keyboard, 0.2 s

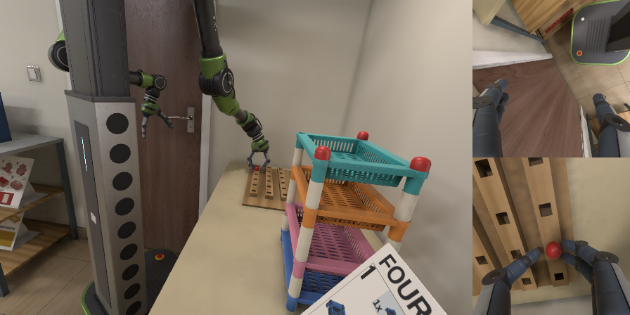R 145 392 1080, 0 100 0, -97 0 23, 33, tips 0 -26 145, 12 25 147, -12 25 146. L -384 245 1105, 21 96 20, -68 29 -67, 126, tips 0 75 145, 12 -74 147, -12 -74 147. Base. Camera 437, 2 31 95, 100 -8 0

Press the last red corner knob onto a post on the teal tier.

R> s1 z2
